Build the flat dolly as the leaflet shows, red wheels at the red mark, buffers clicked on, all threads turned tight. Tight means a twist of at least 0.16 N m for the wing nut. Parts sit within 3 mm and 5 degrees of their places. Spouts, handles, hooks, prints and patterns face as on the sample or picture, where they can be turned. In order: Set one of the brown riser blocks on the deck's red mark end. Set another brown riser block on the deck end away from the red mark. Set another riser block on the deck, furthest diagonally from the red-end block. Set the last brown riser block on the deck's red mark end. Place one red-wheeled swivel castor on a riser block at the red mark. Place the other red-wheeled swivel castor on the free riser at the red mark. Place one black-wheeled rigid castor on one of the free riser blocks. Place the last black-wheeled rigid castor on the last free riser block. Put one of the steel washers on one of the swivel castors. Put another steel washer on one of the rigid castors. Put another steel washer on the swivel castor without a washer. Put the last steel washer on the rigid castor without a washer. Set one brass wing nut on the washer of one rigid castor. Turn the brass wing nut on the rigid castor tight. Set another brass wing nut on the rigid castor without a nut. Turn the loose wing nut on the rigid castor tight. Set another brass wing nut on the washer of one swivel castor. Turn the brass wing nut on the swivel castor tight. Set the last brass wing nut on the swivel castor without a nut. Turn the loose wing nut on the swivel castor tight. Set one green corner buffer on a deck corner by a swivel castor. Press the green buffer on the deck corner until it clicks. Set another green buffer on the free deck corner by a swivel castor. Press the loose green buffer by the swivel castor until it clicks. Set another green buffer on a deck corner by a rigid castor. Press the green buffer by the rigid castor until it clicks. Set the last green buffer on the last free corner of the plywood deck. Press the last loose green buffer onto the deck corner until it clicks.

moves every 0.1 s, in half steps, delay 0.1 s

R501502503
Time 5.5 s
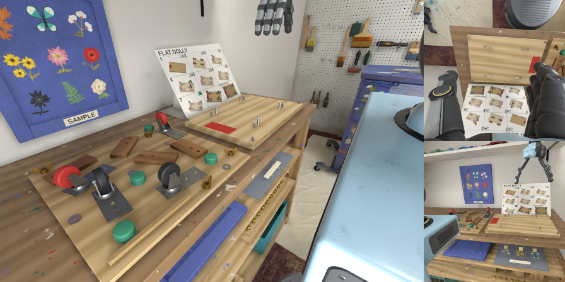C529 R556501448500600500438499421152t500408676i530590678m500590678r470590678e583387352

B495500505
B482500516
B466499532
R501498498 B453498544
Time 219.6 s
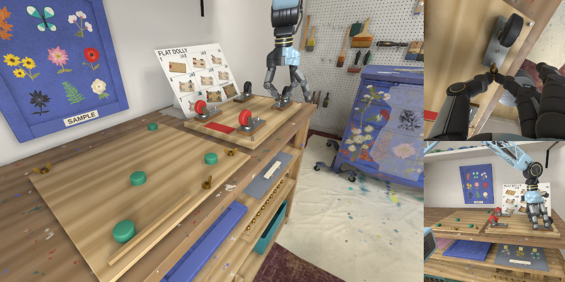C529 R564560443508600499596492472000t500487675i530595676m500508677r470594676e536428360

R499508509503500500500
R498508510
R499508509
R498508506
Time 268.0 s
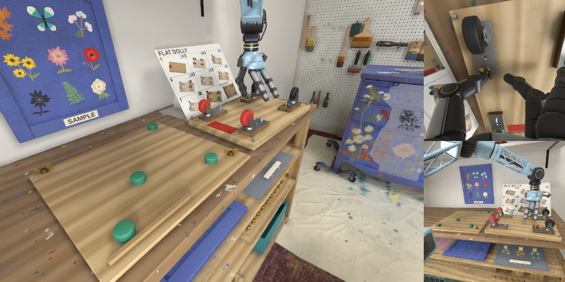C529 R537565472500600501560501420032t500475674i530625657m500531678r470624657e529452373

R487506508t500493502
R489504509
hold
hold
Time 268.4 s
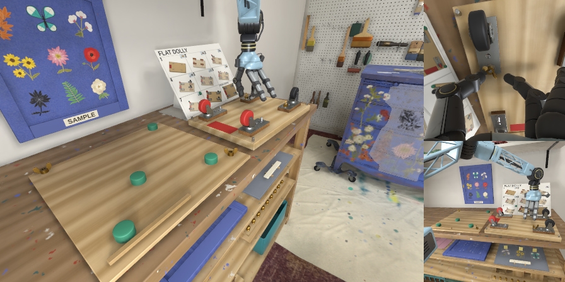C529 R535565472500600500560500420039t500468676i530625657m500531678r470624657e528454373

hold
R499494504t500503500m500497500
R499486504t500505500m500494500
R499480504t500505500
R498478503t500501500m500498500
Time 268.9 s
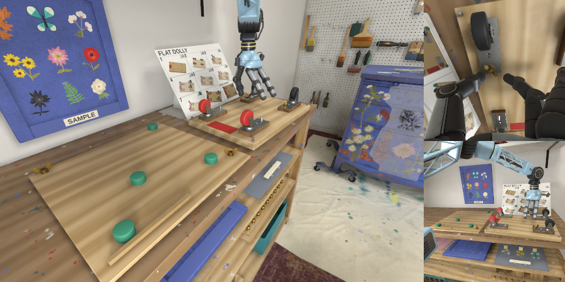C529 R535564472500600500560500420036t500470676i530625657m500529678r470624657e528453373

R496482499500498500500t500507498i500497502m500490497r500498502
R493486493500494500500t500502500i500500501m500498500r500501500
R483480476498482499500t500505499i500499501m500493498r500499501
R468466458498470499500t500500501i500502499m500503501r500501499
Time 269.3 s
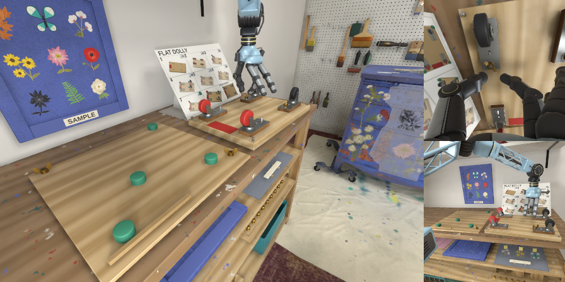C529 R534559471500600501562501421023t500475675i530623658m500521677r470624658e528450371

R452452432500456500500
R440448414500446500500m500503501r500503497
R431456403498438499500
R423468400498434499500
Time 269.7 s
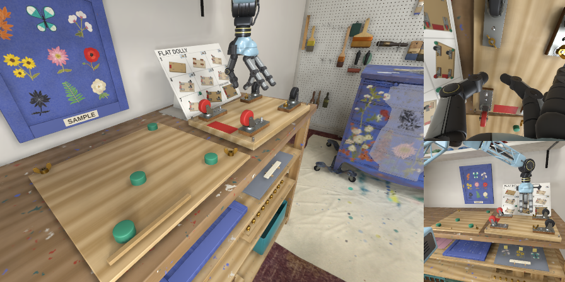C529 R525550458499600501582501443025t500475676i530625657m500523678r470622659e526437359

R419484399498432499500e478416367
R416494400498432499500e481428374
R413502405498432499500
R409502410498432499500
